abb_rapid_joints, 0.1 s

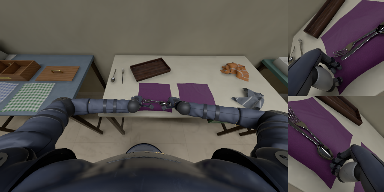R joints 46 53 -91 114 9 -60 84, 446 -196 861, 0 0 -100, 100 4 0, 0, tips 17 46 123, 25 56 126, 7 54 124, -10 43 59, -21 40 55. L joints 51 27 -96 104 12 -73 88, 456 34 861, 0 -1 -100, -100 10 0, 16, tips 14 -32 124, 26 -63 129, 4 -62 127, -10 -41 64, -22 -39 57. Torso joints 825. Base. Head 0 57. Camera 120 0 1523, 54 0 -84, 0 -100 0
T_ROB_R: MoveAbsJ [45.7,53.0,-90.6,113.9,9.4,-59.7,83.7], vmax, fine, tool0;
T_ROB_R: g_MoveTo 0.0;
T_ROB_R: Set_thumb [16.6,46.4,122.7];
T_ROB_R: Set_index [25.2,56.1,126.1];
T_ROB_R: Set_middle [6.9,54.5,124.0];
T_ROB_R: Set_ring [-10.0,42.5,59.2];
T_ROB_R: Set_little [-21.4,40.2,54.5];
T_ROB_L: MoveAbsJ [51.5,26.9,-95.9,104.2,12.1,-72.7,88.2], vmax, fine, tool0;
T_ROB_L: g_MoveTo 15.9;
T_ROB_L: Set_thumb [14.2,-31.5,124.4];
T_ROB_L: Set_index [25.8,-62.7,128.5];
T_ROB_L: Set_middle [4.1,-62.2,126.8];
T_ROB_L: Set_ring [-9.8,-40.5,63.7];
T_ROB_L: Set_little [-21.7,-39.3,57.2];
Set_torso [825.1];
Set_base [0.0,0.0,0.0];
Set_head [0.0,57.3];

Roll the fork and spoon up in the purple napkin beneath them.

T_ROB_R: MoveAbsJ [45.2,53.7,-91.0,115.4,8.4,-60.4,84.6], vmax, fine, tool0;
T_ROB_R: g_MoveTo 41.0;
T_ROB_R: Set_thumb [15.4,18.8,124.5];
T_ROB_R: Set_index [23.9,74.8,125.7];
T_ROB_R: Set_middle [7.9,74.5,125.0];
T_ROB_R: Set_ring [-10.0,40.9,62.2];
T_ROB_R: Set_little [-20.8,39.3,58.3];
T_ROB_L: MoveAbsJ [51.5,27.0,-95.9,104.5,12.1,-72.9,88.2], vmax, fine, tool0;
T_ROB_L: g_MoveTo 45.6;
T_ROB_L: Set_thumb [14.3,-15.8,123.5];
T_ROB_L: Set_index [24.8,-77.7,126.5];
T_ROB_L: Set_middle [5.1,-77.2,125.8];
T_ROB_L: Set_ring [-9.9,-40.0,65.3];
T_ROB_L: Set_little [-21.6,-39.3,59.2];
Set_base [-0.1,0.0,0.0];
